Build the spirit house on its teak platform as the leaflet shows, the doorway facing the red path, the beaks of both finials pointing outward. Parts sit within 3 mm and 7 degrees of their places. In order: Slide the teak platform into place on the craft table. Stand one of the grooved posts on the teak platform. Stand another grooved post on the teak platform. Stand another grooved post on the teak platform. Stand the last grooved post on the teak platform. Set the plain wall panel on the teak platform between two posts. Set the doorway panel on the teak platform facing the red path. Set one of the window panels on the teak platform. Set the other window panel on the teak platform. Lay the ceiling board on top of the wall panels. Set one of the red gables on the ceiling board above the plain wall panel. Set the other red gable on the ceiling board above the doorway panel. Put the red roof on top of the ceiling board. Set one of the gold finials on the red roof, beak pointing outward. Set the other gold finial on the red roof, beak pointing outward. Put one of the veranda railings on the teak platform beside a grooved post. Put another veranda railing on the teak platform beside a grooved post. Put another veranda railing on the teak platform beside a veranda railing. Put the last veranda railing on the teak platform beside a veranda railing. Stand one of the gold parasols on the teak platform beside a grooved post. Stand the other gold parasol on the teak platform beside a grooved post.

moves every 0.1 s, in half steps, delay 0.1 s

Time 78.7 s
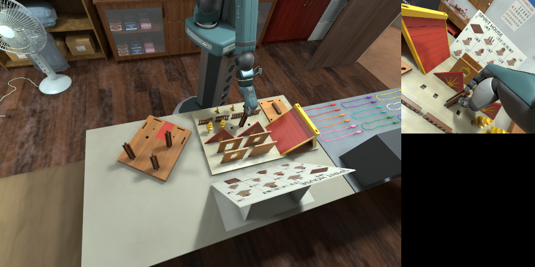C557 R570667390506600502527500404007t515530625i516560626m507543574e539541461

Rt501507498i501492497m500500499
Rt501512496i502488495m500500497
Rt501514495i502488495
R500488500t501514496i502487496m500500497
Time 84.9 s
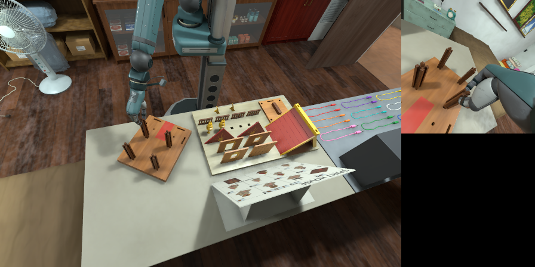C557 R452661365506600497461500408007t515531624i516559626m507545564e476547454

R500514500
R500514500502498501500
R500514500
R502514501500500500500
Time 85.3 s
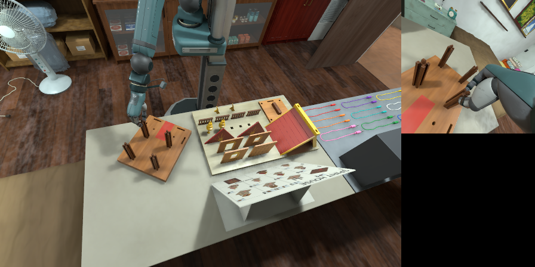C557 R452664365505600498462500408007t515531624i516559626m507545564e476548453

R502512501
hold
R500502500i501492498
Rt501509498i501491497
Rt502508499i501492498
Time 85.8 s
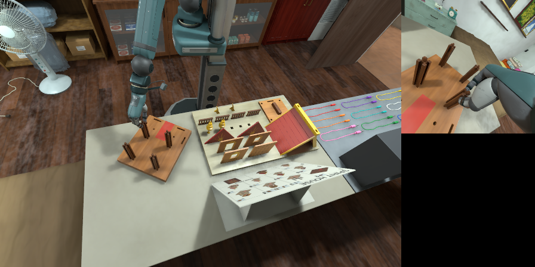C557 R452665365505600498461500408006t515530624i516559626m507545564e476549452

Rt502509498i502491497m500500499
Rt502511497i502490497
Rt502512496i502488496
Rt501510497i501491497
Rt500503499i500497499
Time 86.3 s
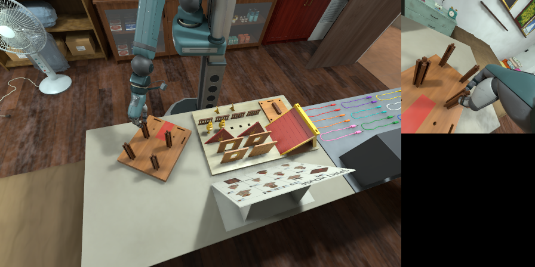C557 R452665365505600498461500408006t516531624i516559626m507545563e476549452

Rt500498500i500501500
Rt500496500i500503500
Rt500495500i500505500
Rt500489500i499514499m500499505
Rt500493500i499511500m500499504
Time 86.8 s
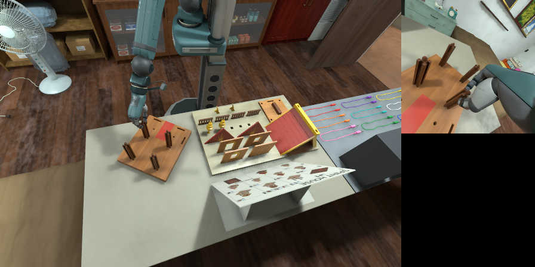C557 R452665365506600498461500408015t515524624i516565625m507544564e476549452

Rt500497500m499498508
Rm499500506
Rm499500506
R500496500m500500502
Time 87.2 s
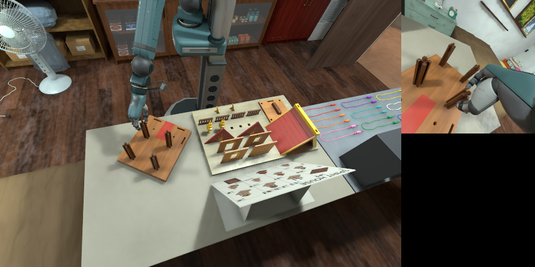C557 R452665365506600498461500408022t515521624i515573626m506543572e476549452

R500482500i500499500m500500502
R500466500
R504460501m500501501
R515462496500498500500
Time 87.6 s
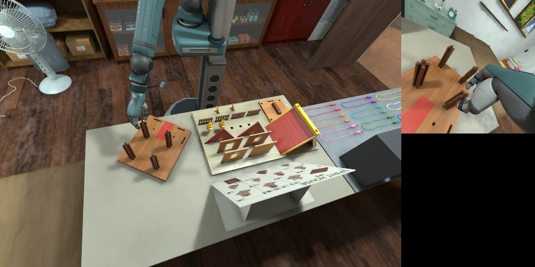C557 R452659365506600498462500408022t515521624i515572626m506543574e477546455

R541478482500492500500
R569490469500488500500
R588498462498486499500
R594500459498484499500
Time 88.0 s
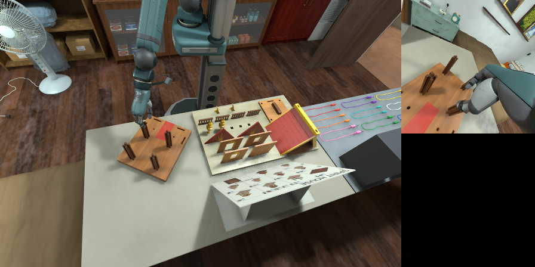C557 R465656359506600498469500405022t515521624i515572626m506544574e482546453

R597498459499484497500
R597498459499486497500
R593500461499486497500
R584506464498486499500
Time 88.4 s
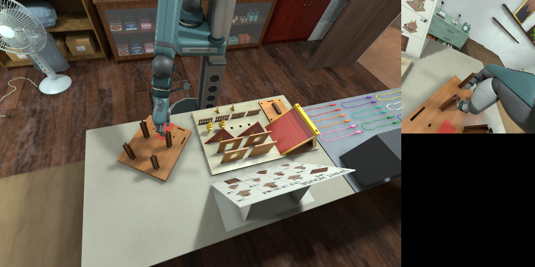C557 R483656351508600498479500402022t515521624i515572626m506544574e490549449

R559516477
R532522488498496499500
R513514494
R506504499500500500500
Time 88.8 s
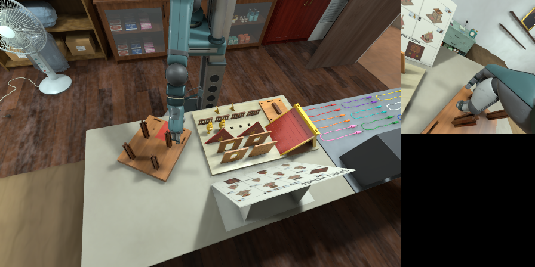C557 R494659346508600498485499401022t515521624i515572626m506544574e493553446

hold
hold
hold
B498500508
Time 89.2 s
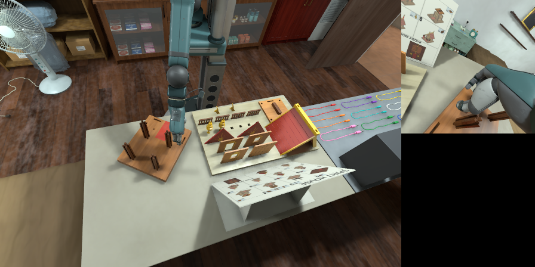C557 R494660346508600498485499401022t515521624i515572626m506544574e493553446

B494500523
R504500501 B490500540
B487499553
R502500501 B484499562
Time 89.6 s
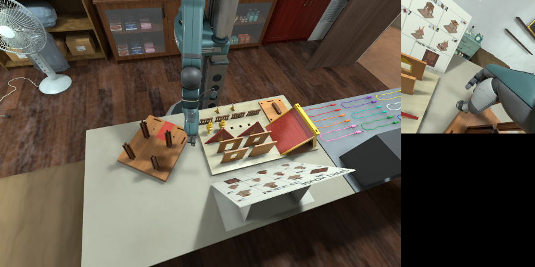C557 R517660346509600499495499400022t515521624i515572626m506544574e505553445

R502498501500500500500 B482499567
B482499569
B483499567
B485499560
